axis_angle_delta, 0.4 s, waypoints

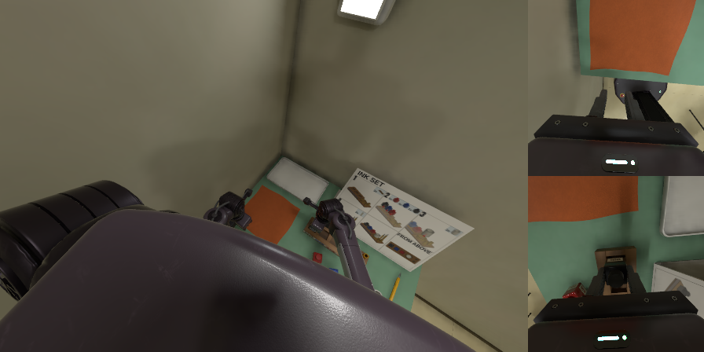R 427 -90 65, 0 1 -100, 98 -20 0, 37. L 269 214 141, 0 0 -100, -20 -98 1, 32. Base. Camera 115 29 881, 47 22 -85, 42 -91 0

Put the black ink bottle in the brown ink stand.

right position: 0.1 0.0 -0.4; rotation: 0.02 -0.70 -0.71 0.1; gripper: 2.5
left position: 0.0 0.0 0.0; rotation: 0.99 -0.11 0.02 0.1
base: 0.0 0.0 0.0
